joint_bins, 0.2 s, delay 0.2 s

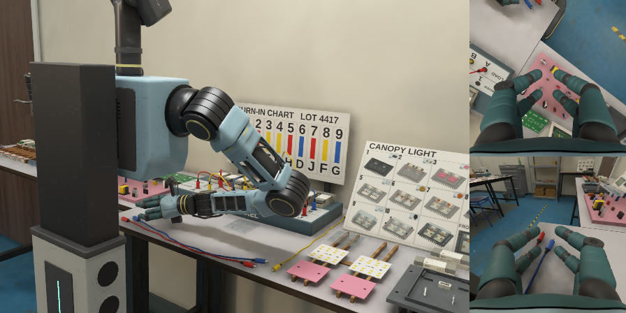R joints 40 33 -96 108 130 -19 -7, 218 132 48, -24 94 -23, 97 25 0, 21, tips 19 -19 131, 19 18 131, -19 19 131, -19 -18 131. L joints 118 84 -108 115 108 -102 -22, 358 349 233, -18 -12 -98, -57 82 0, 16, tips 19 16 131, 19 -16 131, -19 -16 131, -19 16 131. Torso joints 701. Base. Camera -661 -820 504, 80 56 -22, 58 -81 3

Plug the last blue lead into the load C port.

119 129 127 132 124 146 126 50 128 128 128 128 128 128 128 128 128 128 128 128 128 128 128 128 128 128 128 36 128 128 128 128 128 128 128 128 128 128 128 128 128 128 128 128
